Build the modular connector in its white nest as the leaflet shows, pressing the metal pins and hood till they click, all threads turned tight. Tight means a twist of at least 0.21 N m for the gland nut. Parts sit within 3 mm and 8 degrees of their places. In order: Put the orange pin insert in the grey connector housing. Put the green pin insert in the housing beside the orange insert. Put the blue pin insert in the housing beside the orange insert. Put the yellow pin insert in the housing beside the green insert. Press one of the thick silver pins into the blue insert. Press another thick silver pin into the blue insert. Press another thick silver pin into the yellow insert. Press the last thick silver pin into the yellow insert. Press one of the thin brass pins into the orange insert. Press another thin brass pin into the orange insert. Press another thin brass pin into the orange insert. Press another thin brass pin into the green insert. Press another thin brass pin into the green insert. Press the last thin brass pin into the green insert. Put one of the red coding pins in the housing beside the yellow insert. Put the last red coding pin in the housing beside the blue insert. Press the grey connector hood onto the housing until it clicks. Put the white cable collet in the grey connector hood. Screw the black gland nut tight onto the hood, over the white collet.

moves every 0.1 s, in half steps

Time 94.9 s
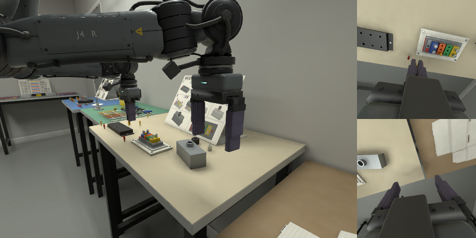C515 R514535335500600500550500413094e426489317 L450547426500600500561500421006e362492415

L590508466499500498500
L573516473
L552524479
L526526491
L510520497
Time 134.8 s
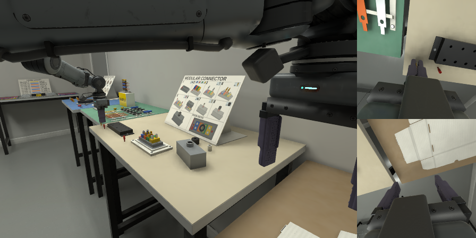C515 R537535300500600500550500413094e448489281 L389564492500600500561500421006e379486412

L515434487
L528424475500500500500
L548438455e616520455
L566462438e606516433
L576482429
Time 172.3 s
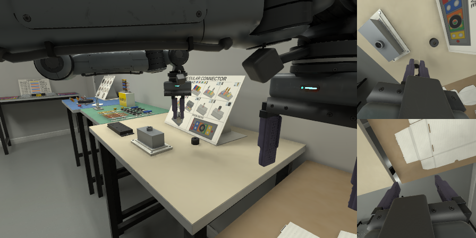C515 R537535300500600500550500413094e448489282 L494541410501600500600499494015e408492387

L403502523501480502500
L403504523500480500500e422500472
L409506523500482500500e427496469
L424510519501484502500e443494474
L444516516501488502500e458494483
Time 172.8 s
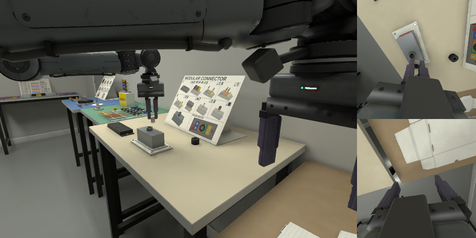C515 R536535300500600500550500413094e448489282 L470543416500600500599500511015e388492380

L469518509500492500500
L488518503
hold
L502504499
hold
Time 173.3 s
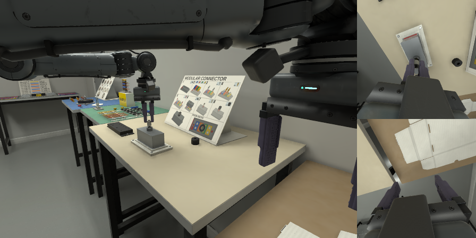C515 R537535300500600500550500413094e448489281 L467546416500600500599500514015e384491379

L500500500
hold
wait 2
L500504500502500485500
L500506500505500472500
L498506499505500472500
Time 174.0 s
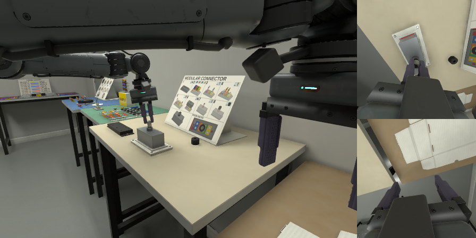C515 R536535300500600500550500413094e448489281 L467547416513599502598487514015e381490373

L498506501503500481500
L498504501502500491500
L496502501
L494502500
hold
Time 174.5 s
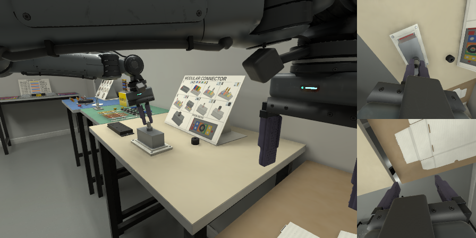C515 R537535300500600500550500413094e448489281 L466548416520598503597480513015e379488366

L498502499499500511500
L500502500498500521500
L502502501495500526500
L502502499495500526500
L502502499
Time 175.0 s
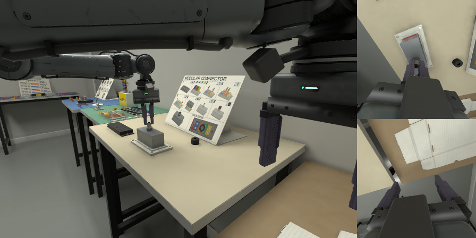C515 R537535300500600500550500413094e448489281 L467548416501600500599499513015e383491378

L502502501499500504500
L502502499
hold
L500500500
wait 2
L500504500
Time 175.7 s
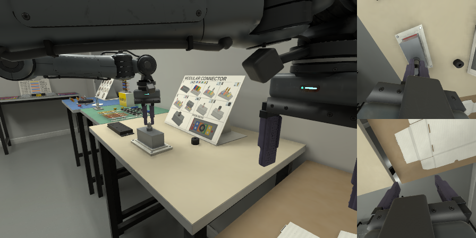C515 R537535300500600500550500413094e448489281 L467548416500600500599500514015e384491379

L500510500
L500512500
L500508500
L500506500
L500504500
